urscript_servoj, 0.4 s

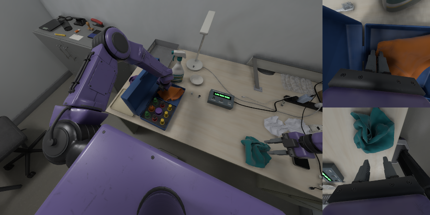R joints 101 92 68 108 72 95 59, 400 -424 143, -6 23 -97, -96 -27 0, 40. L joints 109 16 25 84 91 45 37, 582 234 32, 21 19 -96, -14 -96 -22, 9. Torso joints 750. Base. Head 25 62. Camera 109 27 697, 43 20 -88, 42 -91 0
servoj([1.7580, 1.6049, 1.1898, 1.8821, 1.2521, 1.6633, 1.0378]) # right
rq_move(147) # right
servoj([1.8988, 0.2747, 0.4433, 1.4621, 1.5906, 0.7871, 0.6467]) # left
rq_move(230) # left
set_torso([0.750])
set_base([0.000, 0.000, 0.0000])
set_head([0.4347, 1.0822])

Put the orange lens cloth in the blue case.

servoj([1.8991, 0.2688, 0.4378, 1.4599, 1.5861, 0.7932, 0.6431]) # left
rq_move(240) # left
set_base([0.000, 0.000, 0.0001])
